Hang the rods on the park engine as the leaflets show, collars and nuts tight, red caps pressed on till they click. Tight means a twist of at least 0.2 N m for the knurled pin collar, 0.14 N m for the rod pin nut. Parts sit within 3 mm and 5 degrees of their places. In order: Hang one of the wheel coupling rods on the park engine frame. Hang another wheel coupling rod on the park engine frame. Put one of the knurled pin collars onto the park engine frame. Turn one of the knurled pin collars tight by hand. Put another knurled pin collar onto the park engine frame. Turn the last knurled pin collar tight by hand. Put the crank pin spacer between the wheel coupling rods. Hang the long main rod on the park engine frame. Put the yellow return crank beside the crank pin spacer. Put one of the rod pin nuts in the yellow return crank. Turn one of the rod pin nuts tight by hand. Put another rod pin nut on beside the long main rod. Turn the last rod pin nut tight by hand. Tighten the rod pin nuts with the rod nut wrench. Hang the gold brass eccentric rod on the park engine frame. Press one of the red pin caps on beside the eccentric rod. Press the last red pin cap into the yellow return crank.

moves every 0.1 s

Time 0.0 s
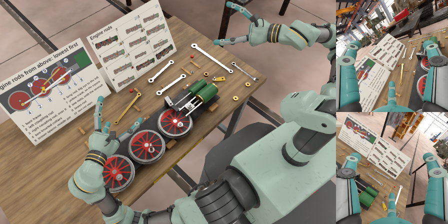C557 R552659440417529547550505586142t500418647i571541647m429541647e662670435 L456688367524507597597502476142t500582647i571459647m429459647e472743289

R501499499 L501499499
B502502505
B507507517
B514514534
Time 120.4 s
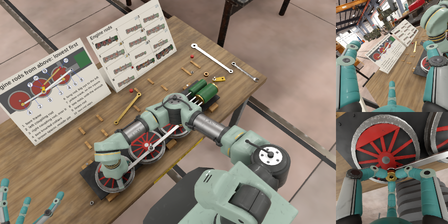C557 R452751337500600500597500475020t500480632i515508632m485508633e508697380 L403688303506507600600501493142t500582647i571459647m429459647e434743229

R501499500500572500500e498498499
R501499500500572500500e499500499
R501499500500572500500e498500498
R501500501500572500500e499500499
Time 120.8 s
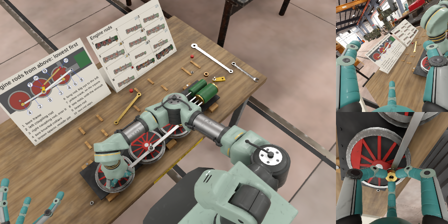C557 R452751337500600500548500413020t500481632i515508632m485508633e508696380 L403688303506507600600501493142t500582647i571459647m429459647e434743229

R501500501500572500500e499500499
R501500501500572500500e499502498
R502499501500559500500t500503499i496497498m504498498e500502499
R502497502t500499500i499500500m500499500
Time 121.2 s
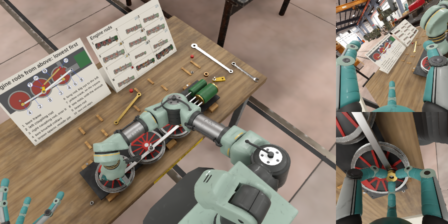C557 R451751337500600501473500404020t500481632i516508632m485508633e507696380 L403688303506507600600501493142t500582647i571459647m429459647e434743229

R503497502500509500500t500498500i501501500m499500500
R503497501500487500500t500497500i502501500m498501500
R503498501500468500500t500496499i503501499m497501499
R502498500500450500500t500498500
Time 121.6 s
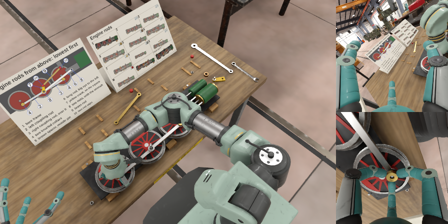C557 R452751338500600501475501403026t500478632i518510633m482510633e507695380 L403688303506507600600501493142t500582647i571459647m429459647e434743229

R501498500499437500500i502501499
R501498500500430500500i501501500
R501499500500427500500i501501500m498501500
R502499500500426500500m499501500
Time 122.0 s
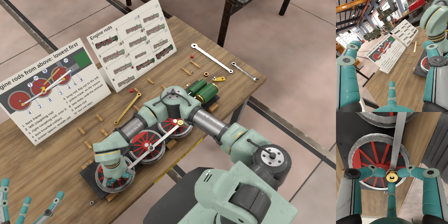C557 R452751338500600500546500411029t500477632i519511632m480510632e507688381 L403688303507507600600501493142t500582647i571459647m429459647e434743229

R502499499500426500500
R502498500500427500500t500500501i501501501m500501500
R501498500500427500500
R501498500499427500500
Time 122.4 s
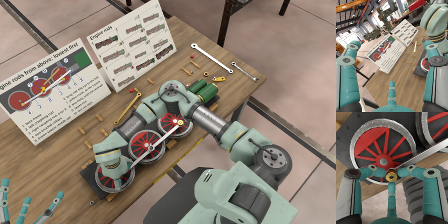C557 R452751338500600500597500475030t500477633i520511632m480511633e506680382 L403688303506507600600501493142t500582647i571459647m429459647e434743229

R501498500499426500500
R501498500500426500500e497485498
R502499500500426500500
R502499500500427500500
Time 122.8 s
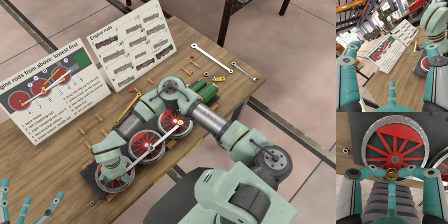C557 R452751338500600500584500555031t500477633i520512633m480512633e505675381 L403688303506507600600501493142t500582647i571459647m429459647e434743229

R501498500500427500500
R501498500500427500500
R501498500500426500500
R502499500500426500500
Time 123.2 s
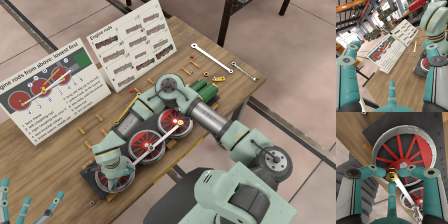C557 R452751338500600500517500599031t500477633i520512633m480512633e504669379 L403688303506507600600501493142t500582647i571459647m429459647e433743229

R502499500500426500500
R502499500499426500500
R501499500500436500500t500505500i495498500m504498500
R501499500500454500500
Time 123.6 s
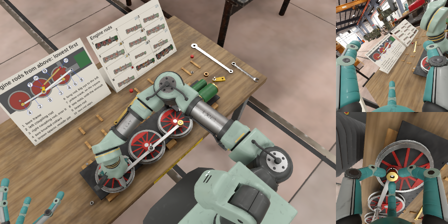C557 R452751338500600500447500585031t500477633i520512633m480512633e503665378 L403688303506507600600501493142t500582647i571459647m429459647e433743229

R501499500500473500500t500505500i495497500m504498500
R502498500500487500500t500501500i500499500m504497500
Rt500499499m504497500
Rt500501498i497498498m502499498
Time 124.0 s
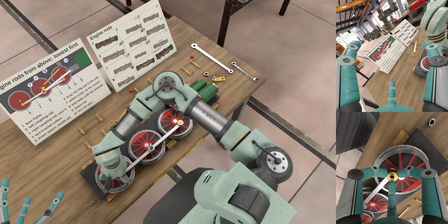C557 R452751338500600500422500563023t500480633i518510633m484509633e503664378 L403688303506507600600501493142t500582647i571459647m429459647e433743229

Rt500504497i493496496m504498496
hold
R501499500500502500500t500504498i492496495m505497497
R501498500500512500500
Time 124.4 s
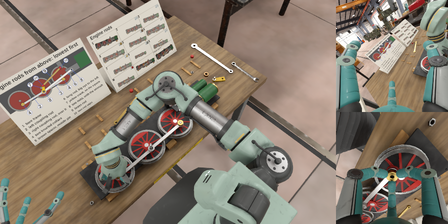C557 R452751338501600500423500564021t500481632i516509633m485509632e502664378 L403688303506507600600501493142t500582647i571459647m429459647e433743229

R501498500500525500500
R502498500500543500500t500504498m505497497
R502499500500557501500e502514505
R502499500500566501500
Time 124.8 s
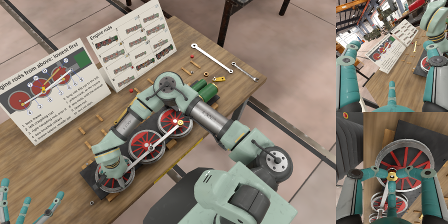C557 R452751338501600500461500592020t500481632i516509632m485508632e503666378 L403688303507507600600501493142t500582647i571459647m429459647e433743229

R502499500500570501500i492496496
R501499500500572500500t500505498i491496495m506497496
R501499500500572500500t500505497i490495494m507496495
R502499500500572500500
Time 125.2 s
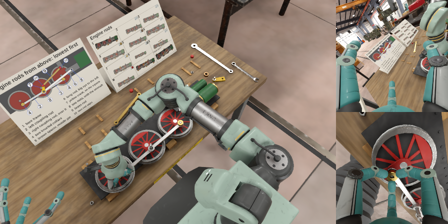C557 R452751338500600500539500592020t500482632i516509632m485508632e504670380 L403688303506507600600501493142t500582647i571459647m429459647e435743228

R502499500500572500500
R502499500500572500500
R502499500500573500500
R502499500500573500500
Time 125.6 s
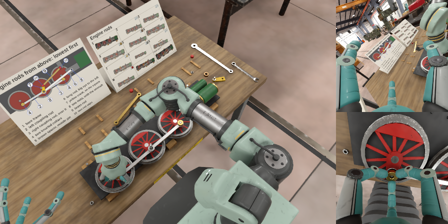C557 R452751338500600499594500534020t500481632i516508632m485508631e505675381 L403688303506507600600501493142t500582647i571459647m429459647e435743228

R502499500500573500500
R501499500500572500500e504522502
R501499500500572500500
R501499500500572500500
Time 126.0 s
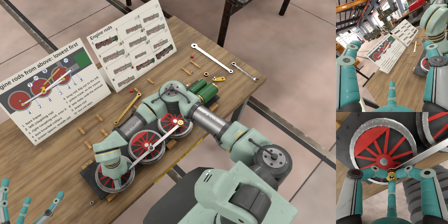C557 R452751338500600499589500455020t500481632i516508632m485508631e506682382 L403688303506507600600501493142t500582647i571459647m429459647e434743228

R502499501501572500500
R502499500500572500500
R502499500500572500500
R502499500500572500500
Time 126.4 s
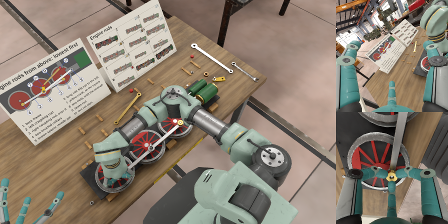C557 R452751338500600500529500404020t500482632i515508632m485508632e507688382 L403688303506507600600501493142t500582647i571459647m429459647e434743229

R502499500500569500500t500504499i493497496m506496497
R502499500500548500500t500501500i498499499m502499499
R501499500500523500500t500499500i501500500m499500500
R501499500500497500500t500497500i502501500m498501500
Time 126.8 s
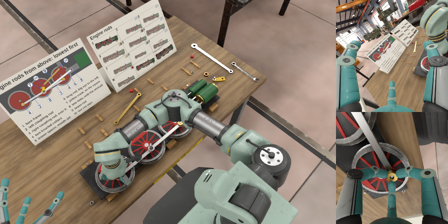C557 R452751338500600500480500402022t500481632i517509633m484509632e507693381 L403688303506507600600501493142t500582647i571459647m429459647e434743229

R501499500500478500500t500496500i503502500m497501500
R501499500500458500500t500496500e498490501
R502499500500443500500t500498500
R501498500500433500500i502501500m499501500
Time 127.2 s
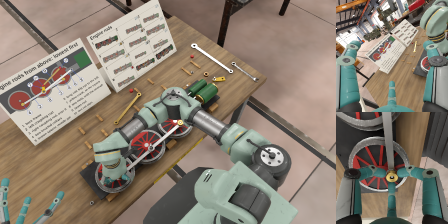C557 R452751338500600500526500403028t500477632i519511633m481510632e507690381 L403688303507507600600501493142t500582647i571459647m429459647e434743229

R502498500500429500500m499501500
R501498500500427500500
R501498500500426500500t500499501
R501499500500426500500
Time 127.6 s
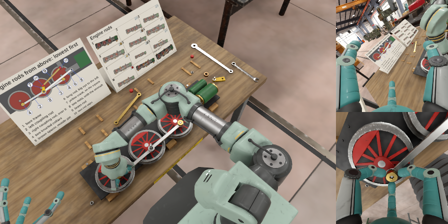C557 R452751338500600500583500445030t500477632i520511633m480511632e506682382 L403688303506507600600501493142t500582647i571459647m429459647e434743229

R502499500500427500500
R502498500500427500500e497485498
R502498500499427500500
R501498500499426500500
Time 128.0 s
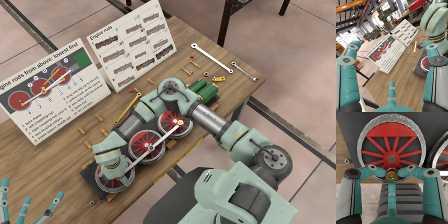C557 R452751338500600500594500534030t500476633i520511633m480511632e505677381 L403688303506507600600501493142t500582647i571459647m429459647e434743229

R501499500499426500500
R501499500500426501500
R502499500500427501500
R502498500500427500500
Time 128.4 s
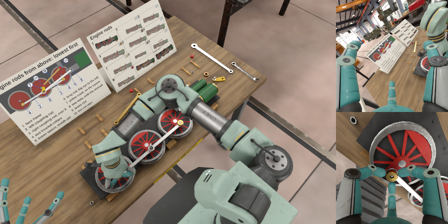C557 R452751338500600500539500592030t500476633i520511633m480511632e504671380 L403688303506507600600501493142t500582647i571459647m429459647e434743229

R502498500500426500500
R501498500500426500500
R501499500500426500500
R502499500500427500500
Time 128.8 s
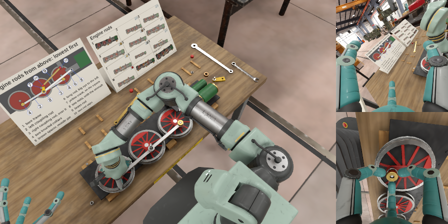C557 R452751338500600500458500591030t500476633i520511633m480511632e503666379 L403688303506507600600501493142t500582647i571459647m429459647e434743229

R501499500500430500500t500505500i496498500m503498501
R501498500500445500500t500506500i495498500m504498501
R501499500500463500500i495498500m504498500
R502499500500480500500t500504500i495497500m505497500
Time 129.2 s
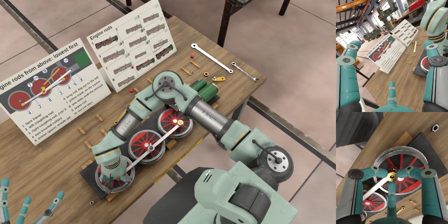C557 R452751338500600500414500552022t500481633i516510633m483509633e502663377 L403688303506507600600501493142t500582647i571459647m429459647e434743229

R502499500t500500499i498499499m502499499
Rt500502497i495496496m506498496
Rt500505495i492494493m509496493
Ri491494493m510496493
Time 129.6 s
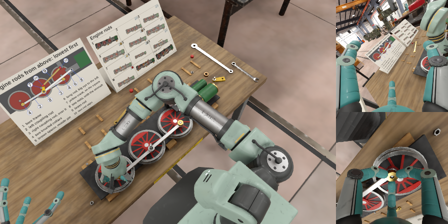C557 R452751338500600500412500547020t500482631i516509632m484508632e502663377 L403688303506507600600501493142t500582647i571459647m429459647e434743229

Rm509496495
R502498500500506500500t500503499i494496496m506498497
R502498500500517500500
R502498500500534500500i493495495m506497496e501510503
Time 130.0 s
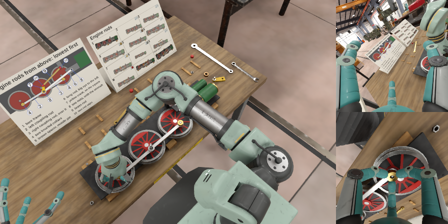C557 R452751338501600500417501556020t500482632i516509632m485509632e502663377 L403688303506507600600501493142t500582647i571459647m429459647e434743229

R502498500500552501500
R501498500500565501500
R502498500500572500500i494497496m505497497
R501498500500575500500i493496495m506496497
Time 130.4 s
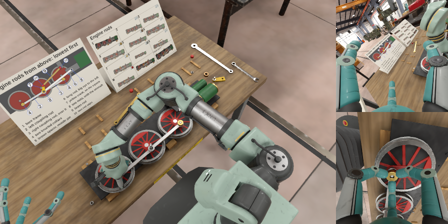C557 R452751338501600500474501597020t500482632i516508632m485509632e503667379 L403688303506507600600501493142t500582647i571459647m429459647e434743229

R501499500500575500500t500504497i492496494m507496496
R501499500500575500500t500505497i491495494m507495495
R501499500500575500500
R501498500500576500500
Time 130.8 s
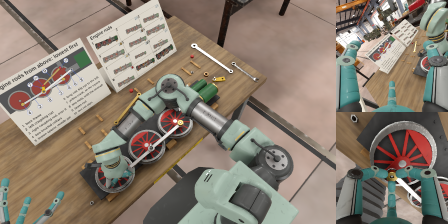C557 R452751338500600499555501583020t500481632i516508632m485508632e504671380 L403688303506507600600501493142t500582647i571459647m429459647e434743229

R501498500501576500500m507496496
R501498500501576500500e502518502
R501498500501576500500 Le498500501
R501499501500576500500
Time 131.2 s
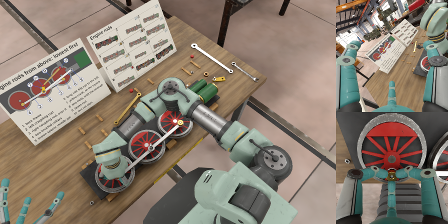C557 R452751337500600500599500513020t500481632i516508632m484508632e505677381 L403689303507507600600501493142t500582647i571459647m429459647e434744229

R501498501500575500500
R501499501500575500500e504524501
R502499501500575500500
R502499501500576500500
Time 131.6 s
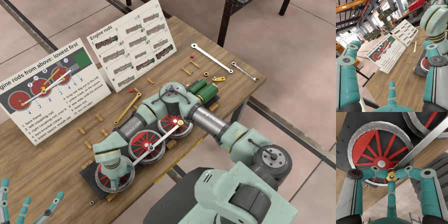C557 R451751337500600500576500435020t500482632i516509632m484508632e506683382 L403688303506507600600501493142t500582647i571459647m429459647e434743229

R502499501500576500500
R502499501500576500500
R502499501500576500500
R502499501500562500500t500502499i496497498m504498498
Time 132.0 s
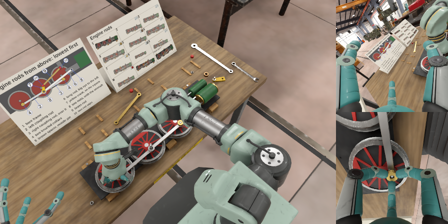C557 R451751338500600500501500400020t500482632i516509632m484508632e507690381 L403688303506507600600501493142t500582647i571459647m429459647e434743229

Rt500499500i499500500m500499500
R502499500500509500500t500498500i501501500m499500500
R502499500500487500500t500497500i502501499m498501500
R502499500500468500500t500496500i503502499m497501499
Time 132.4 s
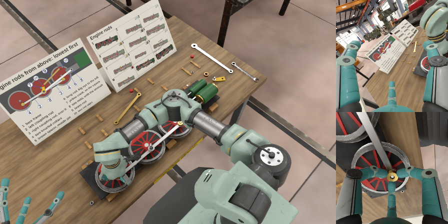C557 R451751338500600500485500401024t500480632i517510633m483509633e507692381 L403688303507507600600501493142t500582647i571459647m429459647e434743229

R502499500500450500500
R502499499500437500500m498501500
R502499499500430500500m499501500
R501498499500428500500m499501500
